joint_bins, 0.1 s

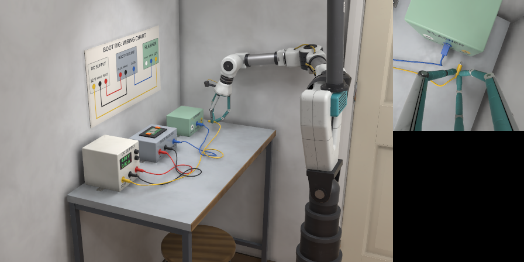R joints 103 67 -109 71 -83 64 -81, 654 -498 48, 28 1 -96, -11 -99 -5, 5, tips 0 -12 199, 4 6 198, -6 6 197. Torso joints 302. Base. Camera -356 1669 914, 42 -83 -36, -89 -45 -1

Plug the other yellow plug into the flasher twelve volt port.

128 128 128 128 128 128 128 0 128 128 128 128 128 128 127 129 128 128 128 128 128
